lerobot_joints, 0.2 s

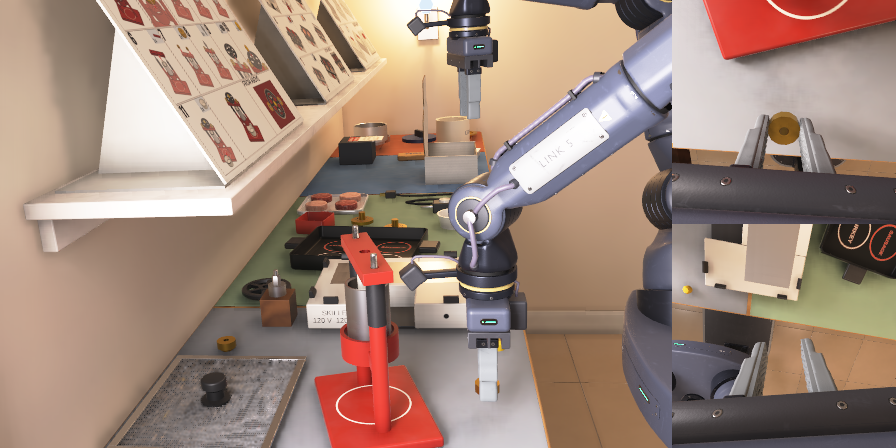R joints -5 7 11 77 -21 101 -2, 401 -247 319, 0 0 -100, 26 -97 0, 32. L joints -7 20 0 115 -25 51 24, 395 196 50, 0 -1 -100, -1 -100 1, 28. Torso joints 478. Base. Camera 430 1012 500, 16 -95 -28, -99 -15 -7
{"right_j1.pos": -4.5, "right_j2.pos": 6.8, "right_j3.pos": 11.2, "right_j4.pos": 77.3, "right_j5.pos": -21.2, "right_j6.pos": 100.9, "right_j7.pos": -2.4, "right_grip.pos": 29, "left_j1.pos": -7.3, "left_j2.pos": 19.7, "left_j3.pos": -0.4, "left_j4.pos": 114.9, "left_j5.pos": -25.4, "left_j6.pos": 50.7, "left_j7.pos": 23.7, "left_grip.pos": 26, "t1.pos": 478.4, "forward.pos": 0.0, "left.pos": 0.0, "turn_left.pos": 0.0}

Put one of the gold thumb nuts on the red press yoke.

{"right_j1.pos": -4.5, "right_j2.pos": 6.9, "right_j3.pos": 11.2, "right_j4.pos": 77.3, "right_j5.pos": -21.2, "right_j6.pos": 100.9, "right_j7.pos": -2.4, "right_grip.pos": 29, "left_j1.pos": -7.4, "left_j2.pos": 16.7, "left_j3.pos": 0.5, "left_j4.pos": 108.0, "left_j5.pos": -22.8, "left_j6.pos": 60.2, "left_j7.pos": 20.4, "left_grip.pos": 21, "t1.pos": 478.4, "forward.pos": 0.0, "left.pos": 0.1, "turn_left.pos": 0.0}
